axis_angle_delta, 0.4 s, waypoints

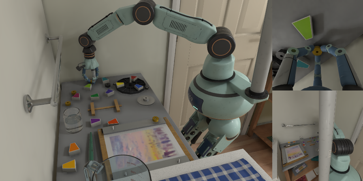R 561 -317 837, 0 0 -100, 20 -98 0, 20, tips 0 -18 145, 14 9 145, -16 10 145. Base. Camera 598 806 1425, -23 -83 -51, -96 26 0

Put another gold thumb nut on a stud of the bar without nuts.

position: -0.1 0.3 1.8; rotation: 0.00 0.00 1.00 1.0; gripper: 0.5; thumb: 0.0 2.2 -1.2; index: -2.6 -1.6 -1.9; middle: 2.6 -1.6 -1.8
base: 0.0 0.0 0.0
